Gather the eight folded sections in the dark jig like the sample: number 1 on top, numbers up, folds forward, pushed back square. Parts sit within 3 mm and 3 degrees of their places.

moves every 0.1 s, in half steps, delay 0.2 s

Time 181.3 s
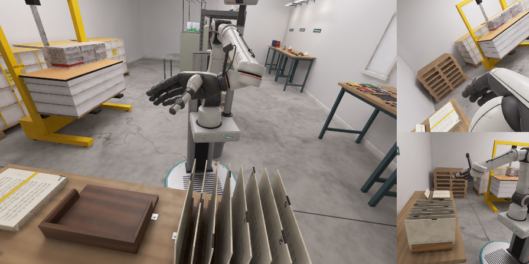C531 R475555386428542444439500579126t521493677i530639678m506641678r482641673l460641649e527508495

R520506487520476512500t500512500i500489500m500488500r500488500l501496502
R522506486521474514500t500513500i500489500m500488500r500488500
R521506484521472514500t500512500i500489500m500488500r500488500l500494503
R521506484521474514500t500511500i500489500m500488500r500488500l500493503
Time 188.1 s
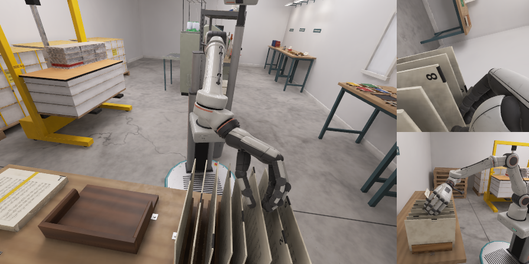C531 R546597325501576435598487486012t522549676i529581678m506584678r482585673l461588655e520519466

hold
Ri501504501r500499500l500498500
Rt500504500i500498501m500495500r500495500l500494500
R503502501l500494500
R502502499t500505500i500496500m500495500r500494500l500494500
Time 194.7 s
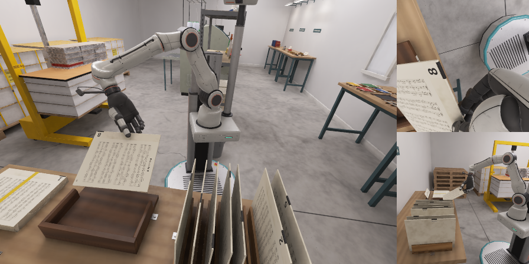C531 R435601403555529421505593537000t523557675i531576678m506575676r482571673l461575655e488517491

R498534462500502504500
R498550454499504507500
R499562460499504507500t501528488i498481492
R500568475
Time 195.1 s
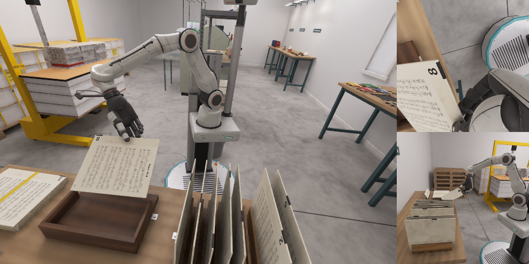C531 R434605398554530421504593538000t523557675i531576678m506575676r482571673l461575655e486519489

R501578493496502502500
R504588507492502502500
R506594515488502502500
R506594520484502504500
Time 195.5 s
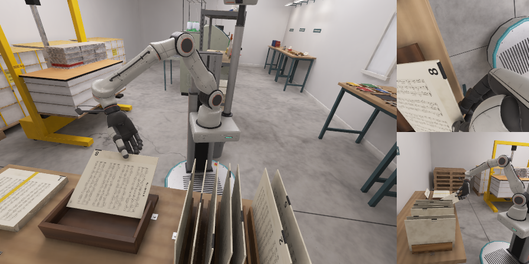C531 R434621392552530420502593537000t523557675i531576678m506575676r482571673l461575655e481523484

R503586514484504504500
R504570507486504503500
R502546504
R501526502499502503500t502527489i497483493m500489495
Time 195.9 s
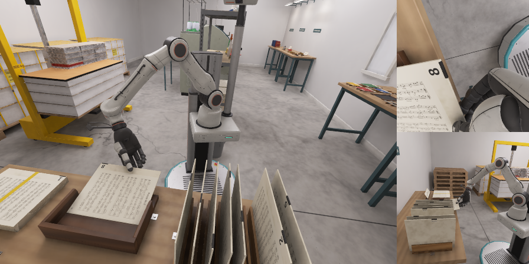C531 R434641394552522417500597525000t522557675i531575677m506577677r482571673l461575655e474529482

R503510501m500488494r500497498
hold
R503498501502500499500
hold
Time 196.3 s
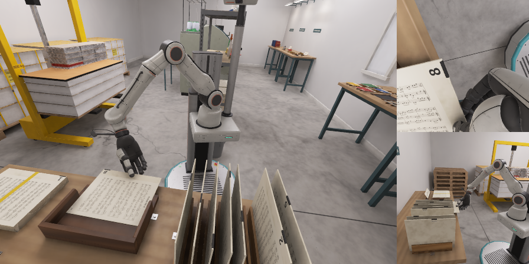C531 R434648394551519416499598522000t521557675i529575678m506578678r482572673l461575655e471532481

hold
R501498502
R501498502502500499500
hold
R501498502
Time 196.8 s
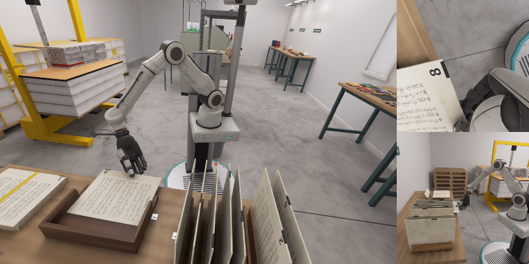C531 R434648395551519416499597522000t521557675i529575678m505578678r482569671l461575655e471532481

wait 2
Rt504526490i499485494
Rt502512496i500493497m501494497
R503500501t500499500i501500500m500499500
Ri500501500m500501500r500501500l500501500
R503500501t500498500i500501500m500501500r500502500l500502500
R503500501t500499500i499502500m500502500r500503500l500503500
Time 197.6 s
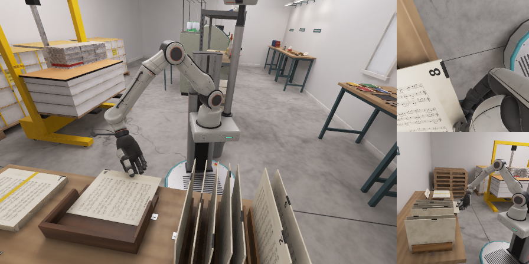C531 R434648395551520416500597523001t521555676i530576678m505579678r482569671l461575655e471532481

R502500504t500497500i500503500m500503500r500504500l500504500
R502500508502502499500t500496500i500504500m500504500r500504500l500504500
R505500513504506495500
R506496524508512489500t500499500i500503500r500504501l500504500
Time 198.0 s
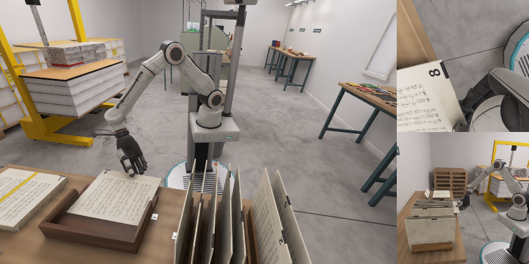C531 R434649395551520416500597523006t520553676i529579678m505582678r482573671l461579655e471532481

R506494533512516485500t501499501i500503500r500509501l500508500
R506488529514516484500r500509501l500507500
R505482518515518481500i501502500
R503476510514520479500t500499500
